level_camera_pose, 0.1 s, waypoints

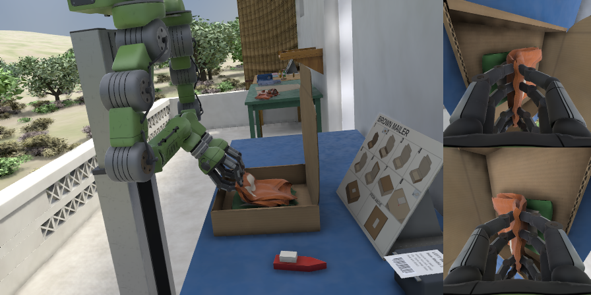R 0 442 1159, 66 74 -7, -74 67 8, 2, tips 19 -8 148, 18 10 146, -18 10 146, -18 -8 147. L 12 442 1269, 67 74 -7, 74 -67 -7, 2, tips 18 7 147, 18 -11 147, -18 -8 146, -18 9 147. Base. Camera 544, -3 26 96, 99 12 0
R500610540566574493426567508002t500500500i500500500m500500500r500500500 L503611567567574493574433493002t500500500i500500500m500500500r500500500 B500500500

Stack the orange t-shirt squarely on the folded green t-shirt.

R500610540567574493427567508000t500501495i500493495m500494495r500505494 L503610567567574493574433493000t501500496i500507494m500505495r500494494
